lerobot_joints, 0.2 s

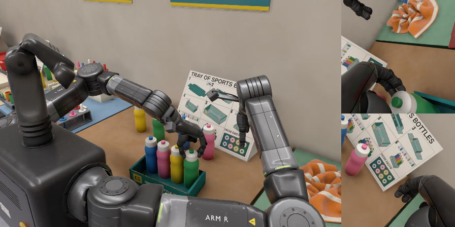R joints 85 63 -50 107 81 -87 21, 491 -293 242, 0 0 -100, 94 35 0, 73, tips 15 3 124, 24 91 126, 6 91 125, -10 40 66, -21 39 59. L joints 107 7 -94 101 69 -65 62, 430 -143 147, 0 -1 -100, -77 64 0, 35, tips 15 -20 124, 25 -69 126, 7 -70 126, -10 -43 56, -22 -42 51. Torso joints 240. Base. Camera -174 -550 699, 68 56 -48, 61 -79 -4
{"right_j1.pos": 85.3, "right_j2.pos": 62.8, "right_j3.pos": -50.3, "right_j4.pos": 107.4, "right_j5.pos": 80.8, "right_j6.pos": -86.7, "right_j7.pos": 20.5, "right_grip.pos": 76, "right_thumb_x.pos": 14.9, "right_thumb_y.pos": 2.9, "right_thumb_z.pos": 124.4, "right_index_x.pos": 24.0, "right_index_y.pos": 90.6, "right_index_z.pos": 125.5, "right_middle_x.pos": 5.9, "right_middle_y.pos": 90.7, "right_middle_z.pos": 125.1, "right_ring_x.pos": -9.8, "right_ring_y.pos": 40.0, "right_ring_z.pos": 66.0, "right_little_x.pos": -21.0, "right_little_y.pos": 38.9, "right_little_z.pos": 59.5, "left_j1.pos": 107.2, "left_j2.pos": 6.5, "left_j3.pos": -94.0, "left_j4.pos": 100.8, "left_j5.pos": 69.0, "left_j6.pos": -64.6, "left_j7.pos": 62.4, "left_grip.pos": 36, "left_thumb_x.pos": 15.2, "left_thumb_y.pos": -19.7, "left_thumb_z.pos": 124.4, "left_index_x.pos": 24.6, "left_index_y.pos": -69.4, "left_index_z.pos": 125.6, "left_middle_x.pos": 6.8, "left_middle_y.pos": -69.7, "left_middle_z.pos": 125.5, "left_ring_x.pos": -10.1, "left_ring_y.pos": -42.8, "left_ring_z.pos": 56.2, "left_little_x.pos": -22.1, "left_little_y.pos": -42.2, "left_little_z.pos": 51.1, "t1.pos": 240.1, "forward.pos": 0.0, "left.pos": 0.0, "turn_left.pos": 0.0}

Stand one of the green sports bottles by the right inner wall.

{"right_j1.pos": 85.3, "right_j2.pos": 60.3, "right_j3.pos": -50.8, "right_j4.pos": 106.0, "right_j5.pos": 80.3, "right_j6.pos": -86.3, "right_j7.pos": 19.4, "right_grip.pos": 76, "right_thumb_x.pos": 15.0, "right_thumb_y.pos": 3.0, "right_thumb_z.pos": 124.4, "right_index_x.pos": 24.0, "right_index_y.pos": 90.8, "right_index_z.pos": 125.5, "right_middle_x.pos": 5.9, "right_middle_y.pos": 90.9, "right_middle_z.pos": 125.1, "right_ring_x.pos": -9.8, "right_ring_y.pos": 40.0, "right_ring_z.pos": 66.2, "right_little_x.pos": -21.0, "right_little_y.pos": 39.6, "right_little_z.pos": 58.6, "left_j1.pos": 107.1, "left_j2.pos": 6.6, "left_j3.pos": -94.1, "left_j4.pos": 100.7, "left_j5.pos": 69.0, "left_j6.pos": -64.5, "left_j7.pos": 62.4, "left_grip.pos": 21, "left_thumb_x.pos": 16.1, "left_thumb_y.pos": -30.7, "left_thumb_z.pos": 122.4, "left_index_x.pos": 23.6, "left_index_y.pos": -63.4, "left_index_z.pos": 123.6, "left_middle_x.pos": 6.8, "left_middle_y.pos": -64.7, "left_middle_z.pos": 123.5, "left_ring_x.pos": -10.2, "left_ring_y.pos": -43.0, "left_ring_z.pos": 56.1, "left_little_x.pos": -21.7, "left_little_y.pos": -42.1, "left_little_z.pos": 51.0, "t1.pos": 240.0, "forward.pos": -0.1, "left.pos": -0.1, "turn_left.pos": 0.0}
